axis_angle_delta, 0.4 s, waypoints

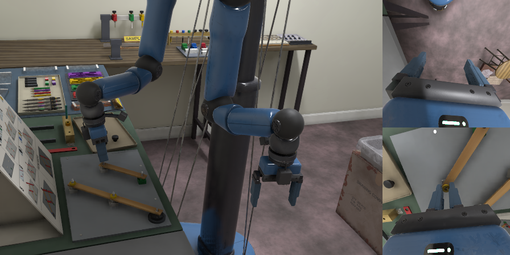R 384 11 867, -17 2 -99, 16 99 0, 17. L 80 498 938, 0 0 -100, -94 34 0, 94. Base. Camera 754 1192 1604, -45 -77 -45, -88 47 7

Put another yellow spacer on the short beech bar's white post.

right position: 0.1 0.0 -0.8; gripper: 1.3
base: 0.0 0.0 0.0
